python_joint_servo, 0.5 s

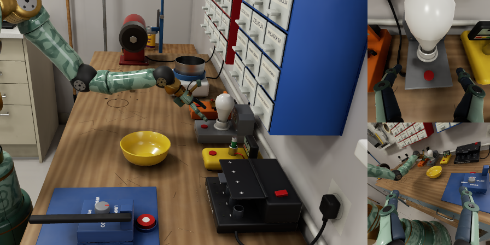R joints 17 25 11 119 98 -92 67, 337 -120 269, 16 95 -28, 91 -25 -32, 83, tips 0 -50 96, 0 49 97. L joints 20 25 25 76 4 -54 102, 445 506 84, 60 49 -64, 63 -77 0, 79, tips 0 46 95, 0 -44 96. Torso joints 517. Camera 1044 -373 585, -54 71 -45, 77 63 6
right.servo_j([0.292, 0.428, 0.192, 2.085, 1.718, -1.612, 1.171])
right.gripper.move(0.083)
right.move_thumb(0.000, -0.050, 0.096)
right.move_index(0.000, 0.049, 0.097)
left.servo_j([0.351, 0.438, 0.442, 1.319, 0.077, -0.939, 1.775])
left.gripper.move(0.079)
left.move_thumb(0.000, 0.046, 0.095)
left.move_index(0.000, -0.044, 0.096)
torso.move(0.517)

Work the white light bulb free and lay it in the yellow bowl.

left.servo_j([0.506, 0.510, 0.415, 1.163, 0.091, -0.884, 1.728])
left.gripper.move(0.077)
left.move_thumb(0.000, 0.044, 0.096)
left.move_index(0.000, -0.044, 0.097)
